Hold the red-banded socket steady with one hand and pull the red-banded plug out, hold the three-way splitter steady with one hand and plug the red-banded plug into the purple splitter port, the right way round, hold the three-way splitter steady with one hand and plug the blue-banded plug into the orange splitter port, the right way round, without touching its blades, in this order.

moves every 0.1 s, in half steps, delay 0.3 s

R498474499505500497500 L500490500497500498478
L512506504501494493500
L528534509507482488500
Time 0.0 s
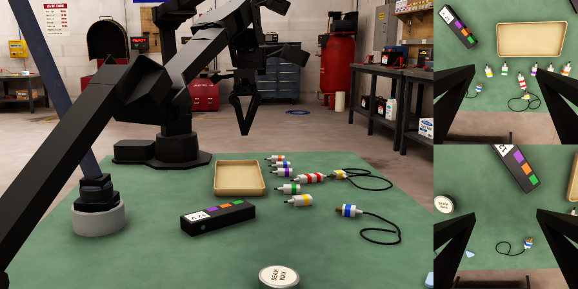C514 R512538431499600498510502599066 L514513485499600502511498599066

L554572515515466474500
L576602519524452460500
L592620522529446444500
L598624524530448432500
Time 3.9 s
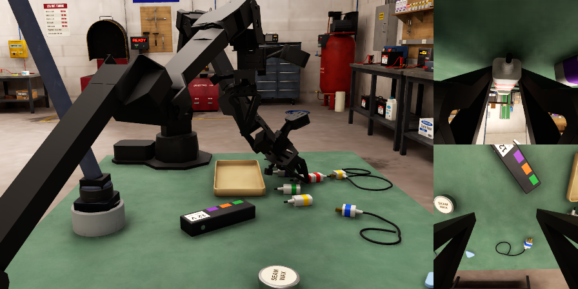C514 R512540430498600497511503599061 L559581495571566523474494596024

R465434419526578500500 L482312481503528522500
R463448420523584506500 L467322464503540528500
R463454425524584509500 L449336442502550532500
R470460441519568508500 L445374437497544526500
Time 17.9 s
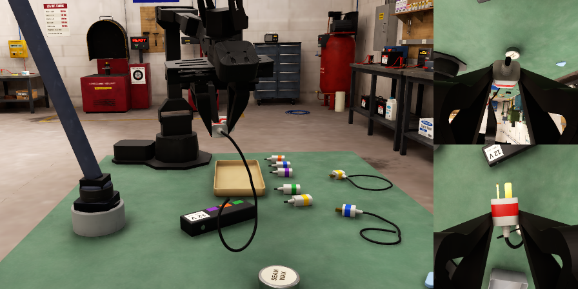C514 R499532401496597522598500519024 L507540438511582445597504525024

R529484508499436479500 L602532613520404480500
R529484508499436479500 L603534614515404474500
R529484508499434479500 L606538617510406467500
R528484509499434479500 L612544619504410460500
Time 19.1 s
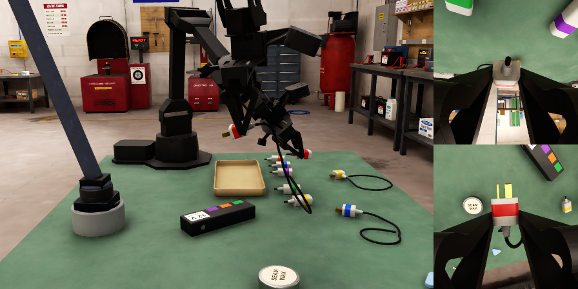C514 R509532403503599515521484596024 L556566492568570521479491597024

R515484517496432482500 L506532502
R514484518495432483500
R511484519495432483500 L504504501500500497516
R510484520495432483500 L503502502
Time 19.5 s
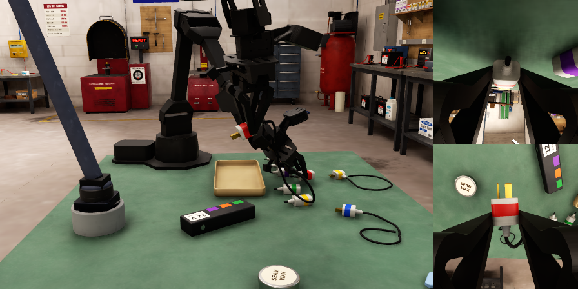C514 R512532404506599513482488598024 L558580494572566523474495596024

R505484522494432482500 L502496501
R504484524492432484500 L500464500497498500500
R501484524492432484500 L495428491496494499500
R497484523494432485500 L474390469493480509500
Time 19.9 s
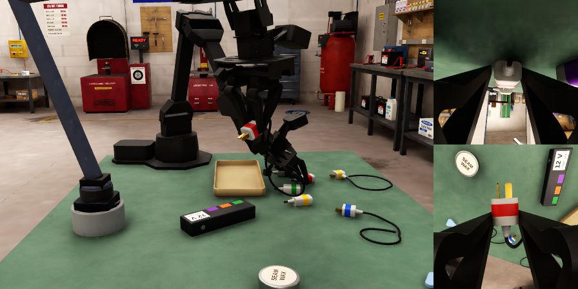C514 R514533406508599511446495584024 L559581493573565521476495597035

R494482523494434485500 L450370435487462523526
R493482522494434485500 L414396399481450544500
R491482521493432487500 L392434379475444564500
R488482519491432485500 L387466372469448578500
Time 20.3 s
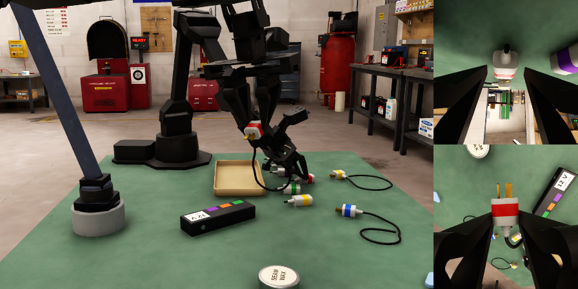C514 R514533409510599509418503558024 L557576494570567525472493596040

R488482519491432485500 L395486374463456586500
R486482517491432485500 L401488376453468588500
R485482519491432488500 L408488381446476588500
R485482519491432488500 L415488382439486584500
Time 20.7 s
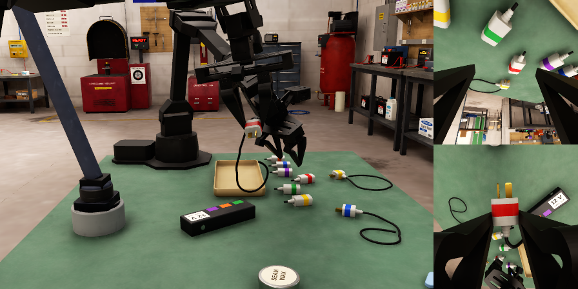C514 R513533411513599508403511523024 L543565479539585535449489585066

R486482517491432488500 L420492381433492579500
R486482517490432487500 L421500387430496572500
R484482518489432489500 L425512398433498562500
R484482518489432489500 L438526421443498549500
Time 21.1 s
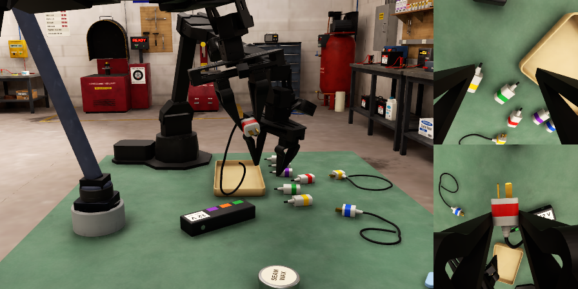C514 R511533413515599506402516485024 L527566461489598515444482581066

R482484519489434489500 L454536446455498538500
R481484518489434489500 L475528467470498522500
R481484518489434489500
R480484520487432490500
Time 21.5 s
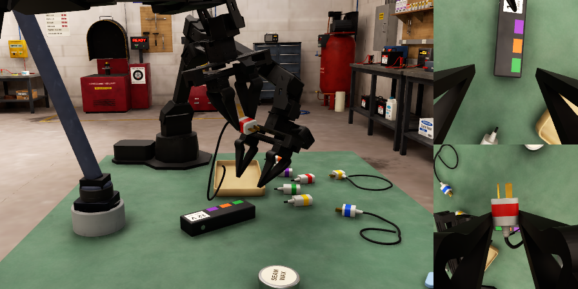C514 R508533415518598504419517444024 L513570444452586480450492586066

R480486520487432490500
R480486520486436492500
R480484520489442491500
R482482519492452494500
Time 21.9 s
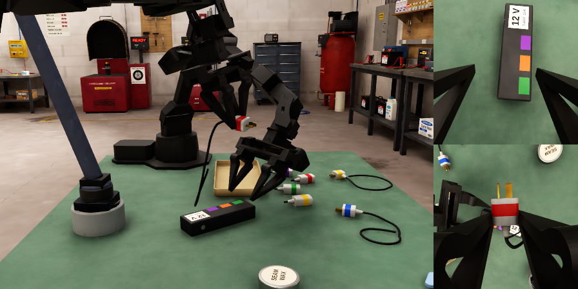C514 R505534417520598503446514417024 L511573441447580472450496586066

R485482516495464493500
R490482513498478496500
R495482509501488496500
hold
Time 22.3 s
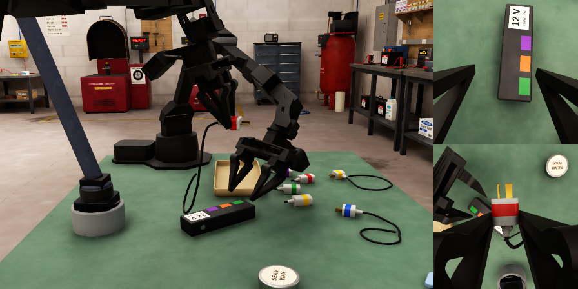C514 R503534419522598501472508404024 L511573441447580472449496586066

hold
L498486499496500499500
L493486499493502499500
L484502500494504501500
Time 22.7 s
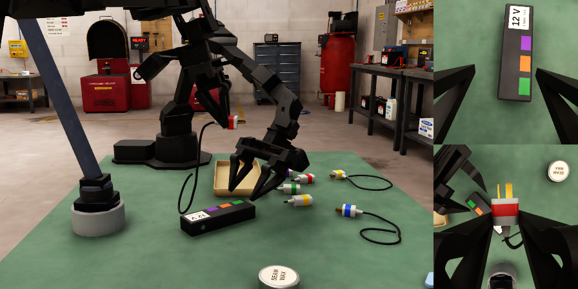C514 R501534420522597501481505402024 L511573441447580472449496586066

L479520501497504500500
L478528498499504502500
L478534495500506503500
L481528492
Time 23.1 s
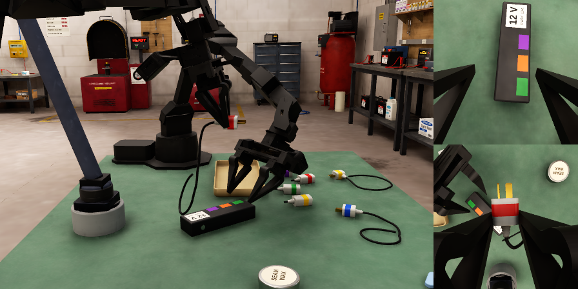C514 R501534420522597501481505402024 L509575442446579472450496587066

L485520490
L487512490
L489506491498504499460
L491500493498502499460
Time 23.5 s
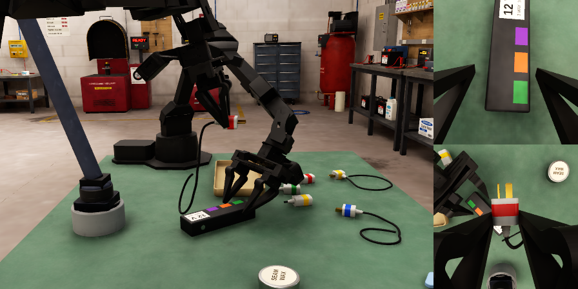C514 R501534420522597501481505402024 L507581442444579474452495588066

L492496494498502499460
L495492493496502499460
L497492495496502499490
L497492495496502499490
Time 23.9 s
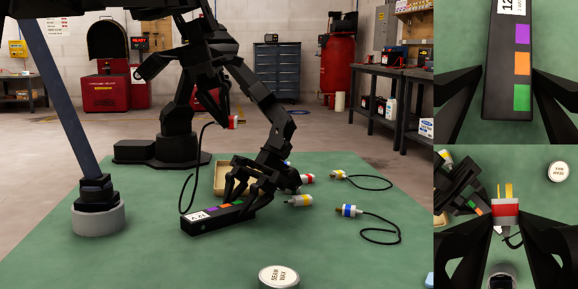C514 R501534420522597501481505402024 L506583442444579475453494588045

L497492495497502500490
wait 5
L501490493497498498500
L514482488495486496500
L532472482494472495500
L549470473495458493500
L566468468495446493500
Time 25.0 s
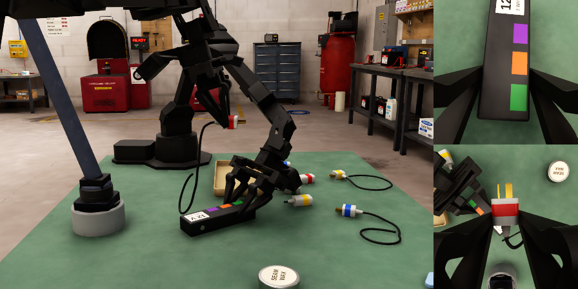C514 R501534420522597501481505402024 L506583442444579475453494588045

L576468465493438492500
L577468461493434492500
L576466453492432491500
L570466446492432491500
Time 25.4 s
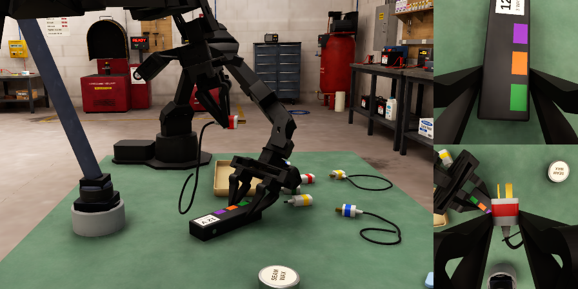C514 R501534420522597501481505402024 L511583438451580464435494576045

L569472445492436491500
L563478445493440492500
L554480448495448491500
L546480452493456492500
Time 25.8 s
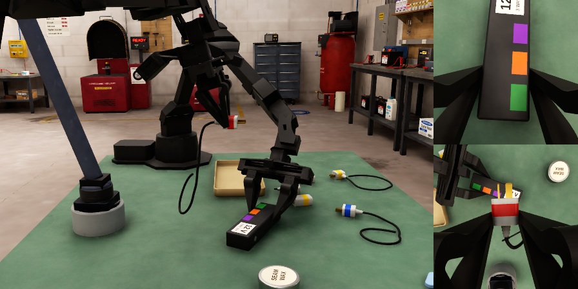C514 R501534420522597501481505402024 L522584432470581450412496547045

L531478461493472492500
L519478472
hold
L508476483495498496500
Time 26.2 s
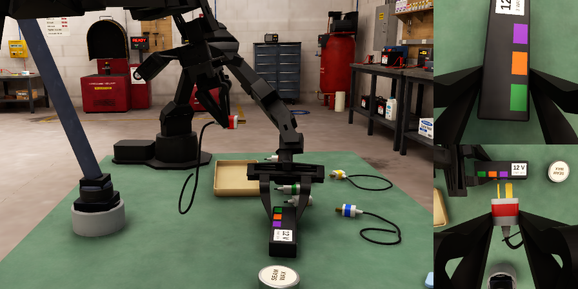C514 R501534420522597501481505402024 L530584427487582444402498520045

hold
hold
R507514501502500497500
R515550497501500496500
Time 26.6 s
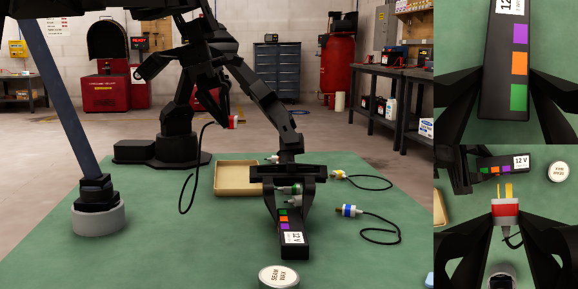C514 R501534420522597501481505402024 L531584426490582443401499516045

R525598494498498496500
R533632493497496495500
R539652493497494495500
R541658494498492496500
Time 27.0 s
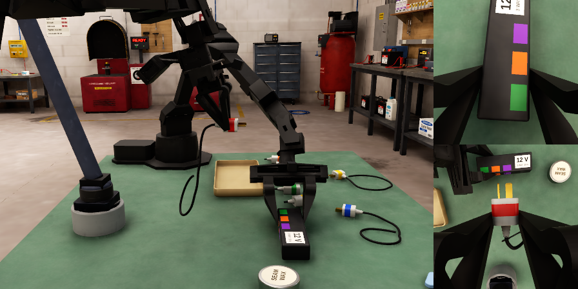C514 R502539420523597501482505402024 L532584426490582443401499516045

R539644495500492497500
R539624495
R542590498502496497500
R544560502
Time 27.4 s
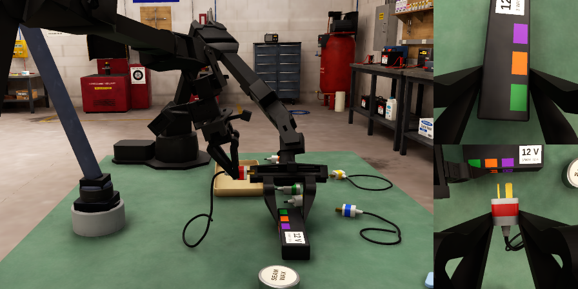C514 R507563419524597499486503401024 L532584426490582443401499516045

R543534503505498497500
R539516503
R532500505
hold
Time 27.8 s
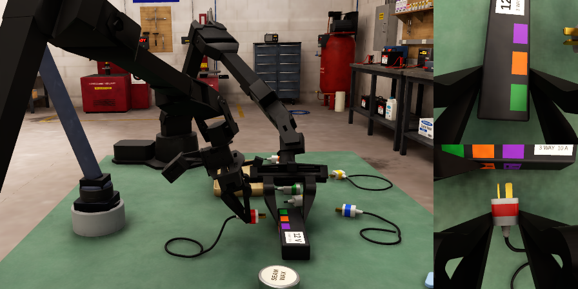C514 R512580419524597499488502401024 L532584426490582443401499516045

hold
hold
R514486508507508498500
R515490507508516499500
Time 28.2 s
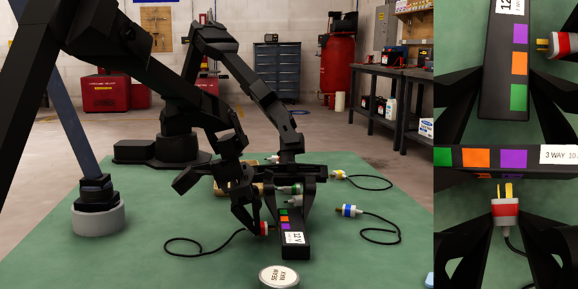C514 R515583418524597499488502401024 L532584426490582443401499516045

R519490505
R520490503507510498500
hold
hold
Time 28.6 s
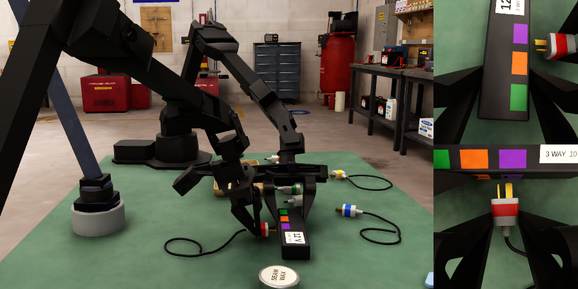C514 R515584418524597499483503401024 L532584426490582443401500516045

R514484508
hold
hold
R512482504502504497500
R510482500502506497500
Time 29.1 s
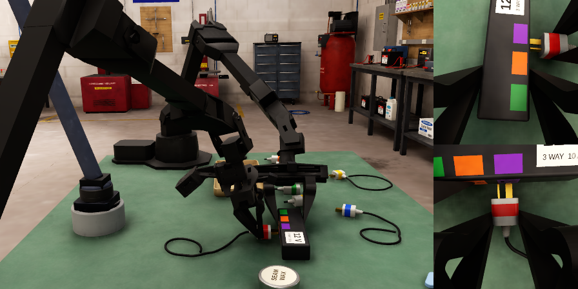C514 R516584417524597499482504402024 L532584426490582443401500516045

R510482500501506498500
R509482502501504498500
hold
hold
hold
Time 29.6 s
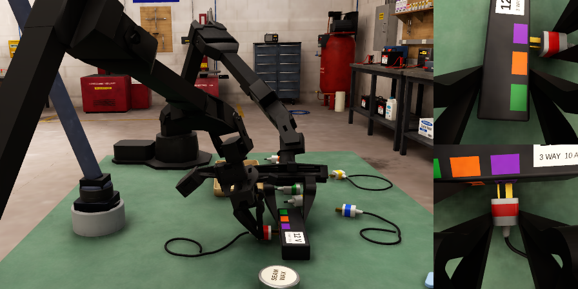C514 R516584417523597498480502402024 L532584426490582443401500516045

R511482506502500497500
R513480506
R516480505504500495500
R521482506505500494500
R525482504
R529482502505500494500
R530482501
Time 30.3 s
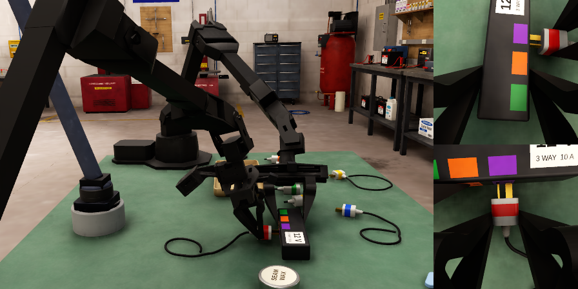C514 R517584416523597497480502402024 L532584426490582443401500516045

hold
R528482499505502494500
hold
hold
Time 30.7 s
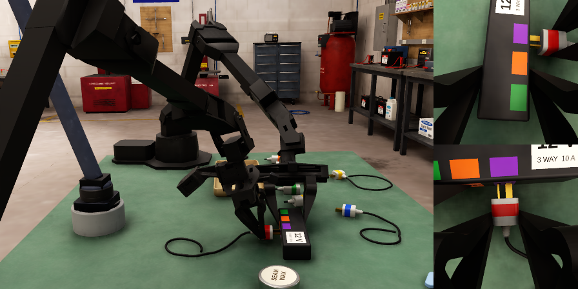C514 R517584417524597497481502402024 L532584426491582443401500516045

hold
R516476500511500493500
R507470501517498491500
hold
R506464502515500491500
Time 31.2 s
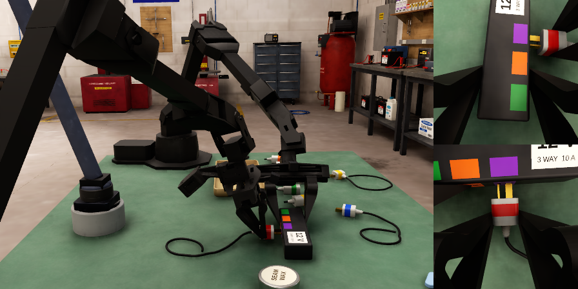C514 R518584417524597498481502402024 L532584426491582443401500515045

hold
hold
hold
R508462506
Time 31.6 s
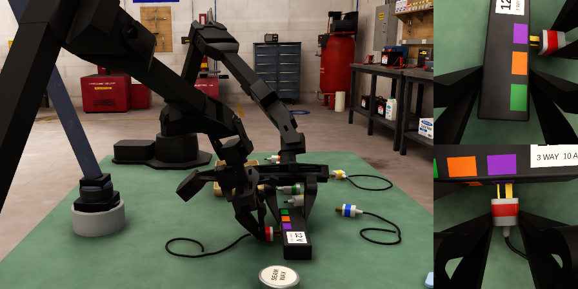C514 R517584416526597502483507402024 L532584426491582443401500516045

R507462508508500496500
R509462507509500495500
R512464507508500493500
R519464505509500492500
R524464501
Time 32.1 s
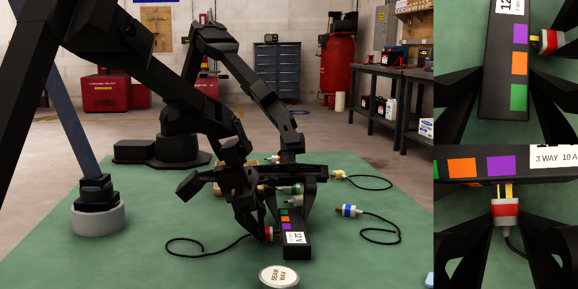C514 R517584416527596503482508402024 L532584426491582443401500516045

hold
hold
hold
R505462507
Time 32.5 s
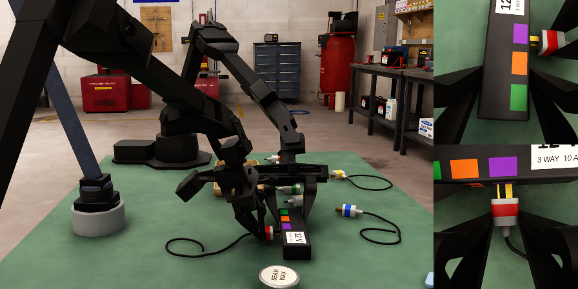C514 R518584416527596504483509402024 L532584426491582443401500516045

R493462512507500495500
R489468514503500500500
R490476515499498502500
R495476516499498502500
hold
R502484514
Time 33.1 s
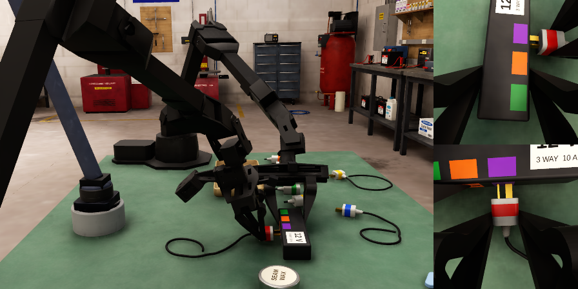C514 R517584416527596503482508402024 L532584426491582443401499516045

hold
hold
R503484512502496497500
R504486514500496497500
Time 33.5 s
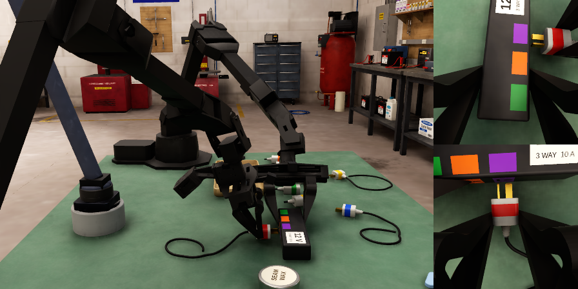C514 R516583416525597501482506402024 L532584426491582443401499516045

R506488512
R504488514501498496500
hold
hold
hold
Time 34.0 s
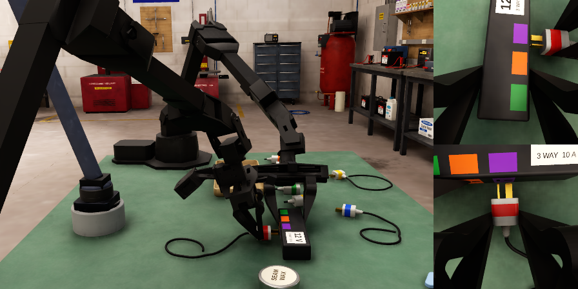C514 R516584416525597500483504402024 L532584426491582443401499516045

R504482514
R507482513507500495500
R511482511507500498500
R518482509
R522482505507500501500
R530482501507502498500
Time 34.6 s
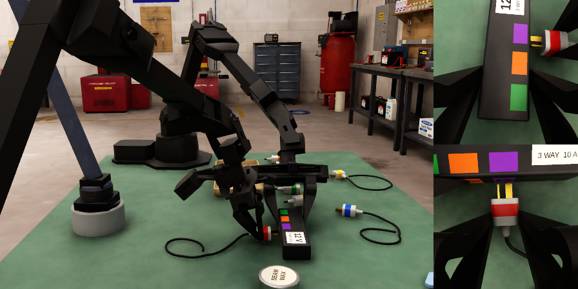C514 R516584416526597500483504402024 L532584425491582443401499516045

hold
hold
hold
R516480505505504497500
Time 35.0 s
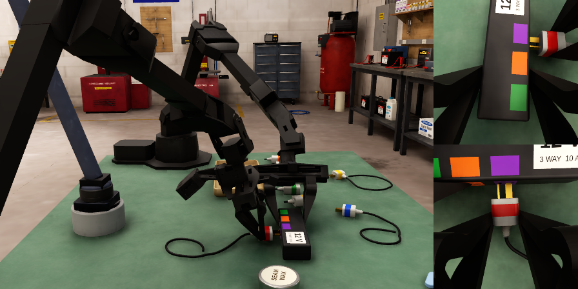C514 R517584416524597501483505402024 L532584426491582443401500516045

R509480507504504498500
R511480509
R514480508504502495500
R519482508
R525482504
R525482504507500495500
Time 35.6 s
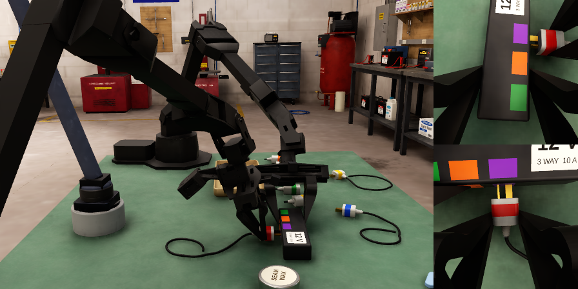C514 R518584416524597500482505402024 L532584426491582443401500516045

hold
hold
hold
R543480493507504495500 L475498490502506501500
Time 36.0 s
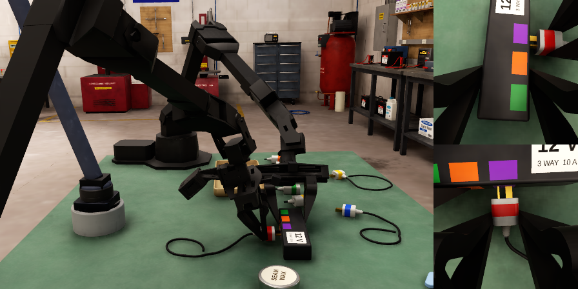C514 R518584416525597501483505402024 L532584426491582443401500515045

R568478482507506495500 L455516495505512504500
R593476469508510493500 L442522493506516505500
R613472454507514491500 L427520489508520506500
R620470444507516488500 L417520486508522506500
R629468436 L408520481508526506500
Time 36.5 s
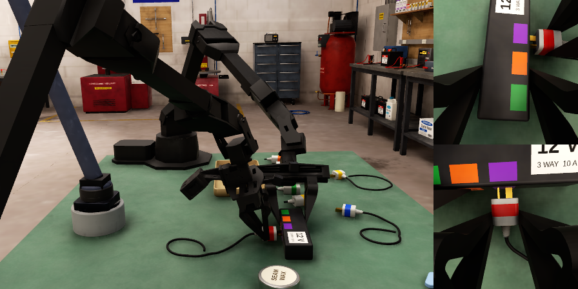C514 R519584416524597502483506402024 L532584426491582443401499515045

R628468435507520485500 L404520480
hold
hold
R616468434506522487500
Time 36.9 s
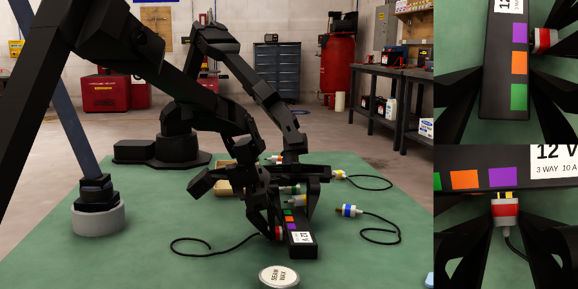C514 R522584417524597503485507401024 L534584427491582443401499514045

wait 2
R614462429505512484500 L391512477506530505500
R613456428505504484500 L385506478506532505500
R610462431504516485500
R605468438504536488500
R603468441504542488500
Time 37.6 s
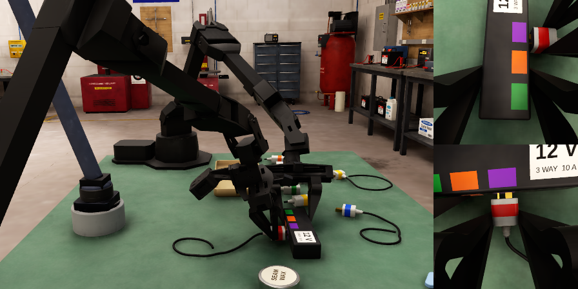C514 R523584417524597504487508401024 L535584427492582443401499513045

R604468439504536488500
R602462432503512487500
R601456427504496485500
R601454427505494484500
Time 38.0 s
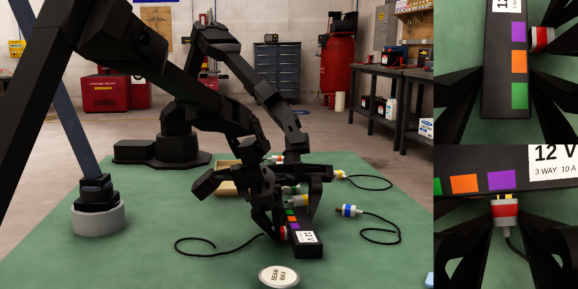C514 R524584417524597504484509402024 L535584427492582443401499513045

R596456430506506487500
R595462437504526488500 L385506475506532502500
R596466443503540490500 L386506476
R597462439503538490500
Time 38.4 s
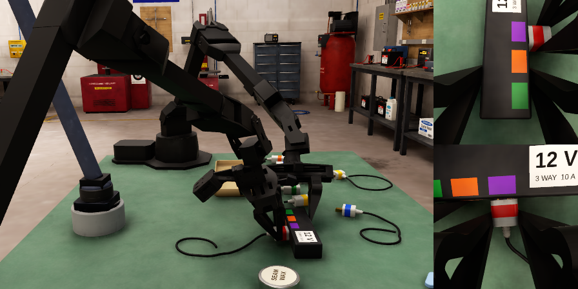C514 R524584416525597507492509401024 L535584427491582443401499514045

R599456436503524487500
R602454432
hold
hold
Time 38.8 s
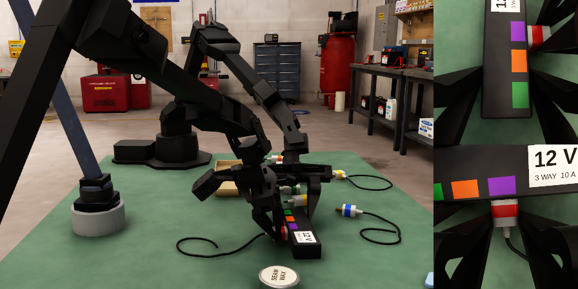C514 R524584416524597506486509401024 L534584427491582443401499514045

R552466470500514490500 L433486478500518500500
R508476499499512494500 L470468476495508496500
R501478506498510496500 L481456475492504494500
R504478508501508496510 L490448474491502493515
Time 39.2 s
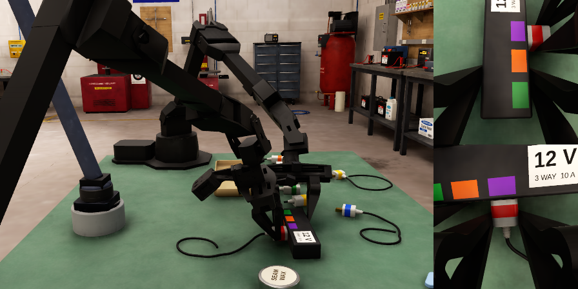C514 R524584416524597506487509401024 L534584427491582443401499514045

L496446476489502494500
R510480510504502495500
hold
R505480509 L506448487
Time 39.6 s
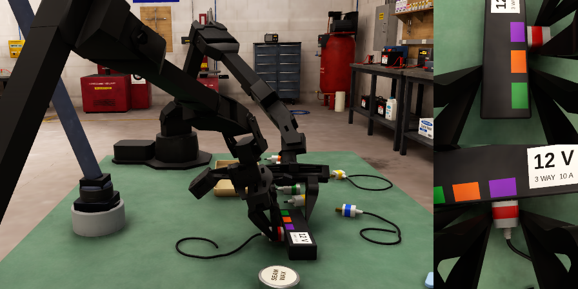C514 R523584416525597502483507402033 L532584426491582443401500516052

R491468511 L515428497492498494500
R477454510505498497500 L527404508493500492500
R467438512 L535380517496522479500
R463422514508498499532 L547370522500548462484
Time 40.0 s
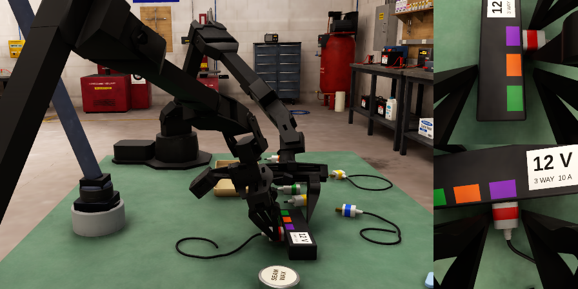C514 R523583416525597502482506402034 L531583425490582443401499516060

R470416515515506507500 L560380524503570451500
R480410512525518517500 L569406526508580448500
R487400507536536531500 L571428526511582447500
R496394499548552543500 L576444527515582448500
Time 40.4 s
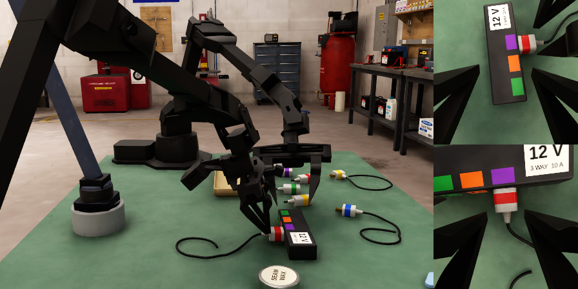C514 R518578416523597502482507402049 L535572429489585448408511537047

R513402487556564549500 L577458528518582448500
R527418478557572550500 L580462528521582450500
R539440470556576549500 L585466528523582452500
R548452469555578546500 L588470531527582453500
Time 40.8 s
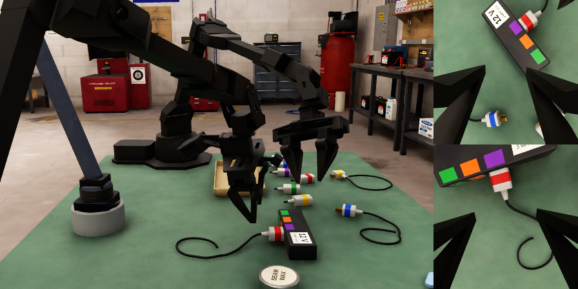C514 R514570416506599514463515409066 L544565433490591459435526572044

R552460470553582542500 L589478532530580455500
R555464472553584539500 L588486531533578455500
R558472472551586535500 L571510523535574459500
R559484477550586534500 L554530515534568463500
